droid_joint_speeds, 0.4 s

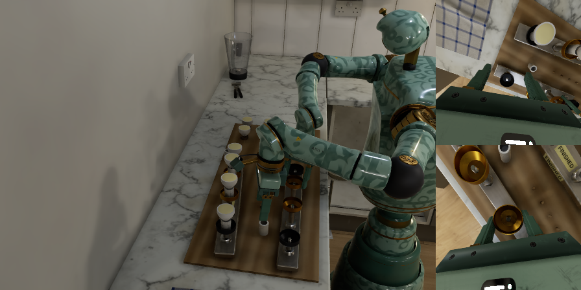R joints 107 -17 -104 80 113 -69 48, 375 223 1019, 12 30 -95, 93 -36 0, 56. L joints 127 76 -112 95 132 -114 66, 451 486 1116, 10 2 -99, 20 -98 0, 72. Torso joints 358. Base. Camera 373 1375 1821, 18 -84 -51, -98 -20 -1

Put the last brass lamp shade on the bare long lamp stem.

[-0.01, 0.00, 0.00, -0.02, 0.01, -0.01, -0.01, 0.35, 0.00, 0.00, 0.00, 0.00, 0.00, 0.00, 0.00, 0.34, 0.000, 0.000, 0.000, 0.000]
